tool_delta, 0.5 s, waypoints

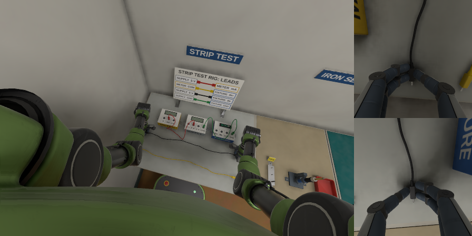R 401 986 229, 4 100 0, 26 -1 97, 11, tips 0 -15 145, 12 13 148, -12 13 146. L -226 988 390, -4 100 2, -26 1 -97, 6, tips 0 9 144, 12 -15 146, -12 -13 146. Base. Camera 1005, 0 89 46, 100 0 0

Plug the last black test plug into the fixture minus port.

R500496504501500500489t500517492i500482493m500486494 L500501501500500500494t500477487i500521491m500521490 B500500500
